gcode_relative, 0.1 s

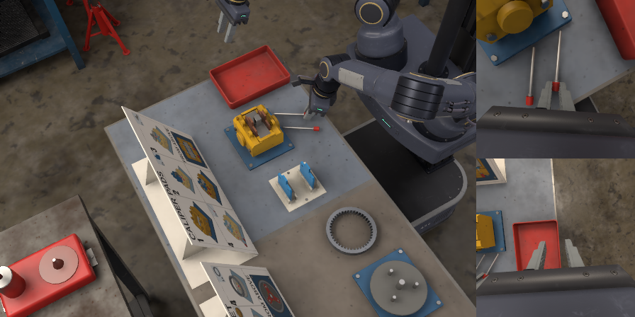R 496 -340 169, 34 0 -94, 0 -100 0, 34. L 378 -62 18, 24 -16 -96, -57 -82 0, 12. Base. Camera 915 702 1367, -18 -47 -86, -88 47 -7

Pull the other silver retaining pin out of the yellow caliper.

T2 G91 G1 X0.0 Y0.0 Z0.0 A0.0 B0.0 C0.0 S0.4
